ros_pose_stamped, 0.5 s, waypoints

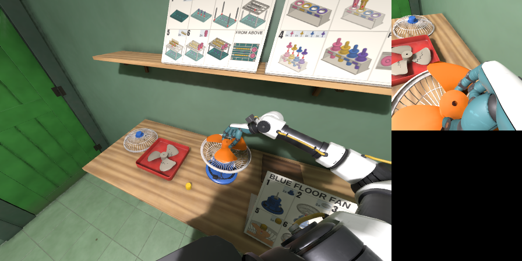R 449 -358 242, -4 50 -86, 100 5 -2, 25, tips 15 20 124, 15 75 125, 6 45 63, -10 43 56, -22 42 51. Base. Camera 70 -38 704, 72 -29 -63, -37 -93 0
pose: {position: {x: 0.4488, y: -0.3580, z: 0.2417}, orientation: {x: -0.667, y: -0.698, z: -0.175, w: 0.195}}
gripper: {position: 0.0250}
thumb: {thumb_x: 0.0147, thumb_y: 0.0199, thumb_z: 0.1244}
index: {index_x: 0.0152, index_y: 0.0750, index_z: 0.1254}
middle: {middle_x: 0.0062, middle_y: 0.0448, middle_z: 0.0627}
ring: {ring_x: -0.0103, ring_y: 0.0428, ring_z: 0.0558}
little: {little_x: -0.0219, little_y: 0.0417, little_z: 0.0510}
base: {forward: 0.0000, left: 0.0000, turn_left: 0.000}

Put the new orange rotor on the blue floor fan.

pose: {position: {x: 0.4484, y: -0.3583, z: 0.2369}, orientation: {x: -0.667, y: -0.698, z: -0.174, w: 0.195}}
gripper: {position: 0.0100}
thumb: {thumb_x: 0.0167, thumb_y: 0.0387, thumb_z: 0.1204}
index: {index_x: 0.0175, index_y: 0.0569, index_z: 0.1213}
middle: {middle_x: 0.0062, middle_y: 0.0446, middle_z: 0.0628}
ring: {ring_x: -0.0106, ring_y: 0.0431, ring_z: 0.0557}
little: {little_x: -0.0215, little_y: 0.0417, little_z: 0.0510}
base: {forward: -0.0001, left: -0.0004, turn_left: 0.000}
